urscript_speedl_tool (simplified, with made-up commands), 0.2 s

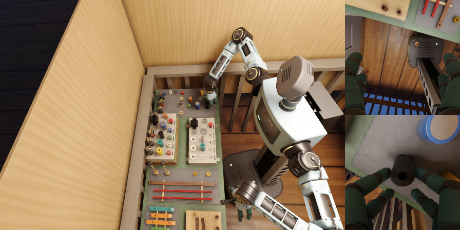R 105 1299 872, 0 100 0, -57 0 82, 29, tips 19 -22 131, 19 23 131, -19 21 131, -19 -21 131. L 168 1057 167, 0 100 0, -19 0 98, 112, tips 19 66 131, 19 -66 131, -19 -66 131, -19 66 131. Base. Camera 2176, -10 85 51, 99 12 0

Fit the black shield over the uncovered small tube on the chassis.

right: speedl(in_tool([0.001, -0.002, -0.003, 0.00, 0.00, 0.00]), a=5)
right: rq_move(227)
right: set_thumb([0.000, 0.040, -0.010])
right: set_index([0.000, -0.065, -0.019])
right: set_middle([0.000, -0.063, -0.021])
right: set_ring([0.000, 0.060, -0.025])
left: speedl(in_tool([0.000, 0.000, 0.000, 0.00, 0.00, 0.00]), a=5)
left: rq_move(0)
left: set_thumb([0.000, 0.000, 0.000])
left: set_index([0.000, 0.000, 0.000])
left: set_middle([0.000, 0.000, 0.000])
left: set_ring([0.000, 0.000, 0.000])
set_base([0.000, 0.000, 0.00])
